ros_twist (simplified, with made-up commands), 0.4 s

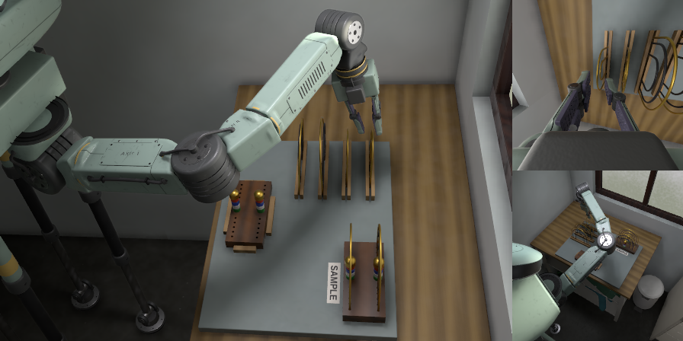R 744 376 169, 23 8 -97, -91 -33 -24, 24. Base. Camera 1046 -574 1126, -36 57 -74, 90 43 -10

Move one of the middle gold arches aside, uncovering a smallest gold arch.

twist: {linear: {x: 0.002, y: 0.000, z: -0.010}, angular: {x: 0.00, y: 0.00, z: 0.00}}
gripper: {position: 0.024}
cmd_vel: {linear: {x: 0.000, y: 0.000}, angular: {z: 0.000}}
